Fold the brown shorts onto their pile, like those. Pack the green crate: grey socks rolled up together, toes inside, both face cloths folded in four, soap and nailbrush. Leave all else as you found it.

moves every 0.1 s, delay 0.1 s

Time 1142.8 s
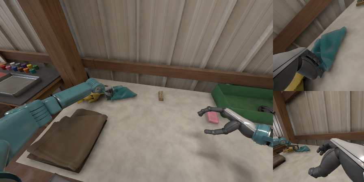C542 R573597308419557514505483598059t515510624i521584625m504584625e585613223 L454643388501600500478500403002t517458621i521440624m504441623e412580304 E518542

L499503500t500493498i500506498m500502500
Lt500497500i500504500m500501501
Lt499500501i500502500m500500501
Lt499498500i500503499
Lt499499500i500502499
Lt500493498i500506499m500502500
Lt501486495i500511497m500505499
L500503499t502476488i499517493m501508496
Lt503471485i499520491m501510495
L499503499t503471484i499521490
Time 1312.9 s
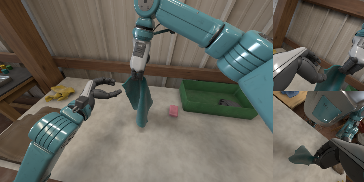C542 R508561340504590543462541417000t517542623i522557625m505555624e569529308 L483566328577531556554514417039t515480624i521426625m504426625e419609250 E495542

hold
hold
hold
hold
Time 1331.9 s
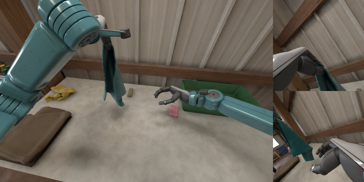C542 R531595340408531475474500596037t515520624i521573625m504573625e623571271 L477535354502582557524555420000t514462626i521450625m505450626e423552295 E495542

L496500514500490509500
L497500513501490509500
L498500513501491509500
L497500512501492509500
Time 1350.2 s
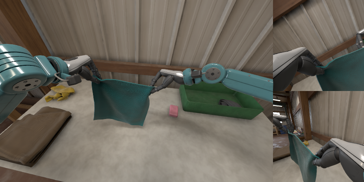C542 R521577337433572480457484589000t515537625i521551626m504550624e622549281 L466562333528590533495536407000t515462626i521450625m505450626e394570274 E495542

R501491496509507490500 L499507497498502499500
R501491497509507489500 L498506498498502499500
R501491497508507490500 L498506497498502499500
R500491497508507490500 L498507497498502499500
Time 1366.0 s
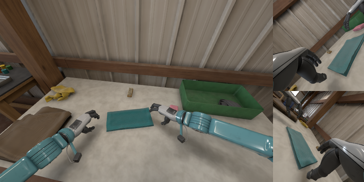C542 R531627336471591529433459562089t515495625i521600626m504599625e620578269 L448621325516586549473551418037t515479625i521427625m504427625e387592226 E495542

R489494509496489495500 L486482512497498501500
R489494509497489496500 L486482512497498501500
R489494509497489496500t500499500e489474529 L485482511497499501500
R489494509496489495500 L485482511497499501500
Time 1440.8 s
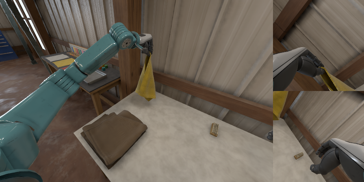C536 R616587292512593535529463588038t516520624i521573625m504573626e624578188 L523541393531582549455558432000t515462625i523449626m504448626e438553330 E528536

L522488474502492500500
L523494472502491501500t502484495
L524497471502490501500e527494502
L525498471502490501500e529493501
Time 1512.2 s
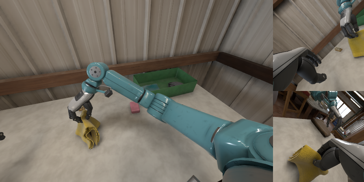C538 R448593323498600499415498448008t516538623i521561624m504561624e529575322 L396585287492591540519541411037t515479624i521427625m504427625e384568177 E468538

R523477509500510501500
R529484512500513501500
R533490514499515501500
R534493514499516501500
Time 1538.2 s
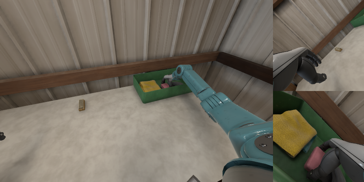C538 R561622414500600502468498595080t515501625i522595626m504596625e582578321 L396585287492591540519541411037t515479624i521427625m504427625e384569177 E468538

R500504500
R500504500
R500503500
R500502500
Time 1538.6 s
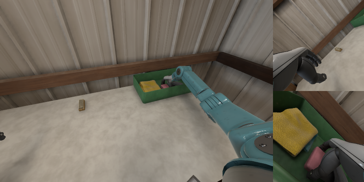C538 R561624414500600502468498595080t515501625i522595626m504596625e582578321 L396585287492591540519541411037t515479624i521427625m504427625e384569177 E468538

hold
R500502499
hold
R500500500
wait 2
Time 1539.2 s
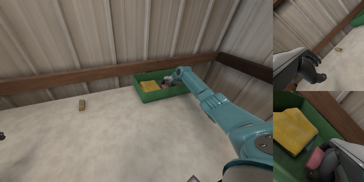C538 R561624414500600502468498595080t515501624i521596625m504596625e582578321 L396585287492591540519541411037t515479624i521427625m504427625e384569177 E468538

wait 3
Ri499489501m499496500
Rt501509501i500495501m500498500
Rt500499500i501500500m501500500
Ri500501500m500501500
Rt500499500i500501500m500502500
Rt500499500i500502500m500503500
Rt500497500i500503500m500504500
Rt500493500i500505500m500504500
hold
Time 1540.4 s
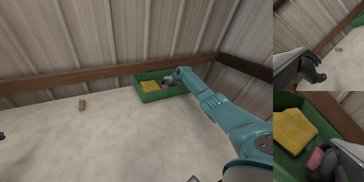C538 R561624414500600502468498595089t515496624i522600625m504600625e582578321 L396585287492591540519541411037t515479624i521427625m504427625e384569177 E468538

Ri499501500
hold
hold
hold
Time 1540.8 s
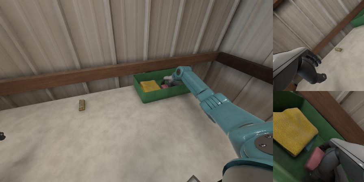C538 R561624414500600502468498595096t515491624i521603625m504602625e582578321 L396585287492591540519541411037t515479624i521427625m504427625e384569177 E468538

hold
R500496500
R500490500499500501500
R500480500
R500472499
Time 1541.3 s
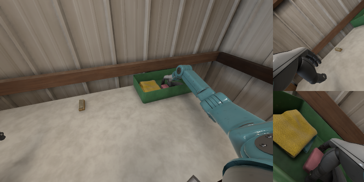C538 R561620414499600501468499595096t515491624i521602625m504602625e583577321 L396585287492591540519541411037t515479624i521427625m504427625e384569177 E468538

R500465499
R500461499t500504500i500497500m500498500
R498459498500499500500t500506500i500495500m500495500
R495459496501498499500t500506500i500495500
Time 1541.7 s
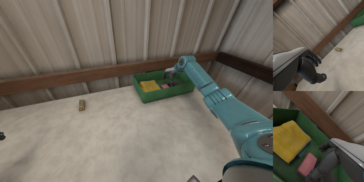C538 R561604414499600501467498595090t515495624i521599626m504600625e585572322 L396585287492591540519541411037t515479624i521427625m504427625e384569177 E468538

R487464492502493498500t500504500i500496500m500495500
R478470488503489497500t500503501i500499500m500499500
R473476487504485497500t500510501i500495501m500497500
R471482487504484497500t500504500i500496500m500496500
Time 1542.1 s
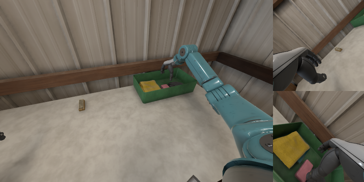C538 R553591410502600506454496589080t515501625i521595626m504596625e585570323 L396585287492591540519541411037t515479624i521427625m504427625e384569177 E468538

R470489487504483498500i500491500m500495500
R469495489503483498500t500501499i500498499m500495500
R469499490503483497500t500503500i500497500m500495500
R470499490503483497500t500504500i500498500m500495500
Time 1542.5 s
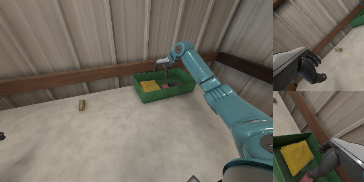C538 R540588405504599512434494575069t515505624i521589625m504590625e583571324 L396585287492591540519541411037t515479624i521427625m504427625e384569177 E468538

R471500490503483498500t500505500i500496500m500499500
R470501491504483498500t500501500i500499500m500498500
R470501491504483498500t500505500i500498500m500497500
R470501490503483498500t500499500i500501500m500499500
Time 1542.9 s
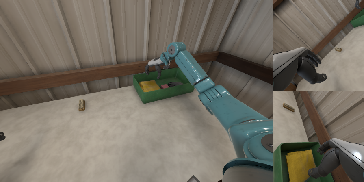C538 R528588401504598519417493556063t515508624i521586626m504586625e579572325 L396585287492591540519541411037t515479624i521427625m504427625e384569177 E468538

R470502490503483498500
R470503491504484498500
R470504491504484498500
R470505491504483498500
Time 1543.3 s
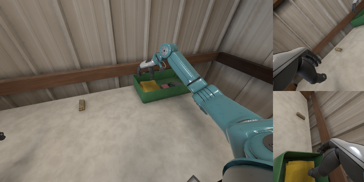C538 R515589397502597525406493534064t515508624i521587626m504586625e573573326 L396585287492591540519541411037t515479624i521427625m504427625e384569177 E468538

R470506491504483499500
R469508491504483500500
R470510491504483500500
R470512491504483500500
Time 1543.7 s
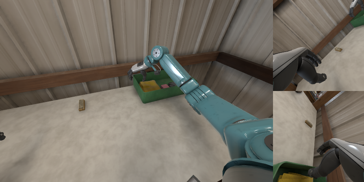C538 R502592394496595530401493509064t515507624i521587626m504586625e566574327 L396585287492591540519541411037t515479624i521427625m504427625e384569177 E468538

R469513491504483500500
R469513492504483500500
R469512492504483501500
R470512492504484501500
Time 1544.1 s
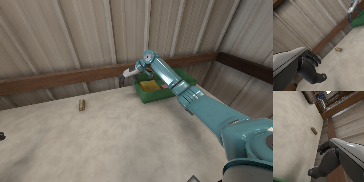C538 R489597390488593534402493484064t515507624i521587626m504586625e558575327 L396585287492591540519541411037t515479624i521427625m504427625e384569177 E468538

R472512492504485501500
R476510493504487500500
R483506495502491500500
R490504497501494500500
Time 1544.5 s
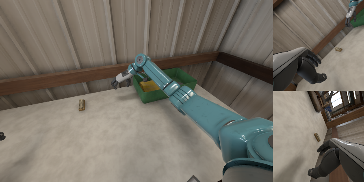C538 R478601388481592535406494466064t515507624i521587626m504586625e550574327 L396585287492591540519541411037t515479624i521427625m504427625e384569177 E468538

R496502499
hold
hold
hold
B502506500
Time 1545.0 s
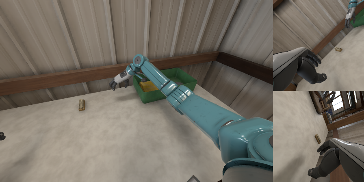C538 R477602387480591535407494463064t515507624i521587626m504586625e549574327 L396585287492591540519541411037t515479624i521427625m504427625e384569177 E468538

B505518500
B508530500
B511541500
B514550500
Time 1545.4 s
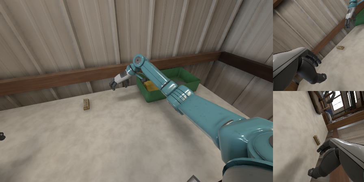C538 R477602387480591535407494463064t515507624i521587626m504586625e549574327 L395585287492591540519541411037t515479624i521427625m504427625e384569177 E468538

R499500500 B516556499
B517560499
B517561499
B516559500
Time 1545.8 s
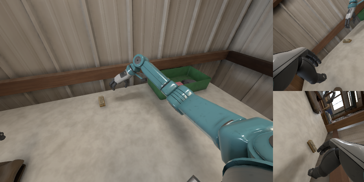C538 R477602387480591535407494463064t515507624i521587626m504586625e549574327 L396585287492591540519541411037t515479624i521427625m504427625e384569177 E468538

B515555500
B513548500
B511539500
B508528500
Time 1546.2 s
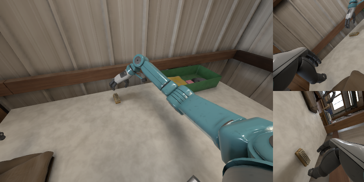C538 R477602387480591535407494463064t515507624i521587626m504586625e549574328 L396585287492591540519541411037t515479624i521427625m504427625e385569177 E468538

B504516500
hold
hold
hold
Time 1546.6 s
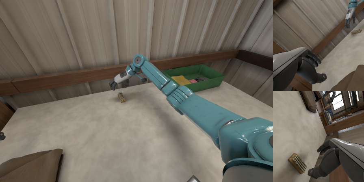C538 R477602387480591535407494463064t515507624i521587626m504586625e549574327 L395585287492591540519541411037t515479624i521427625m504427625e384569177 E468538

hold
hold
hold
hold
R500502500
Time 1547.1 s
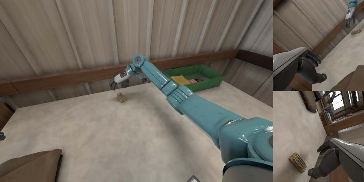C538 R477602387480591535407494463064t515507624i521587626m504586625e549574327 L396585287492591540519541411037t515479624i521427625m504427625e384569177 E468538

R499505501
R499510501
R498515502
R498519502
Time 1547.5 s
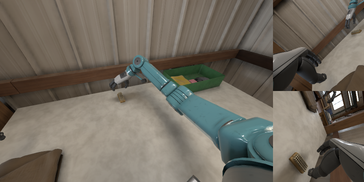C538 R477605388480591535407494463064t515507624i521587626m504586625e548575327 L396585287492591540519541411037t515479624i521427625m504427625e384569177 E468538

R498521503
R498522502501500500500
R498522502
R499522502
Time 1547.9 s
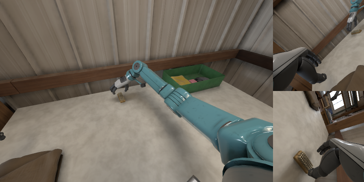C538 R476614389480591536407494463064t515507624i521587626m504586625e546577326 L396585287492591540519541411037t515479624i521427625m504427625e384569177 E468538

R499521502
R499519501
R500517501500500499500
R500512501
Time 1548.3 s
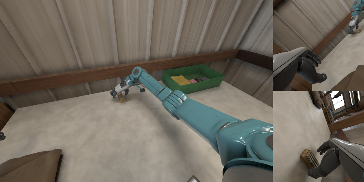C538 R475622389480591536407494463064t515507624i521587626m504586625e544578325 L396585287492591540519541411037t515479624i521427625m504427625e384569177 E468538

R499507501
R499503500
R500501500
hold
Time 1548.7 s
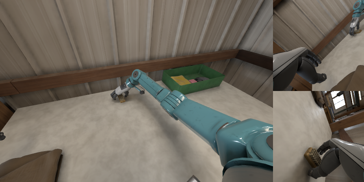C538 R475625390481591536407495463064t515507624i521587626m504586625e543578324 L396585287492591540519541411037t515479624i521427625m504427625e384569177 E468538

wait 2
Rt500503500i500498500m500497500
Rt500508500i500492500m500492500
Rt500512500i500489500m500488500
Rt500511500i500488500m500488500
Rt500510500i500488500m500488500
